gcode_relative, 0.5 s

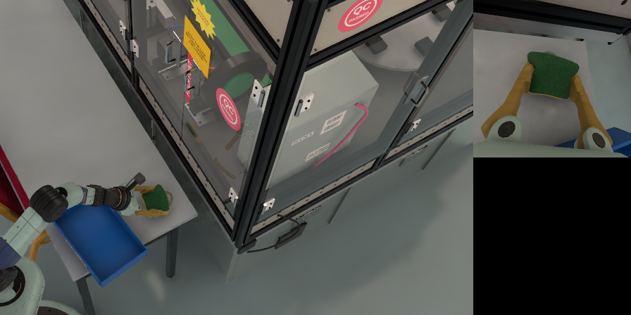R 409 -318 38, 36 -63 -69, -87 -49 0, 63. Camera -408 -504 1963, 47 -2 -88, 16 -98 10

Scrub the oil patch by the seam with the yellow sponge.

G91 G1 X33.8 Y-26.6 Z0.0 A-0.3 B0.1 C-0.2 S60.5
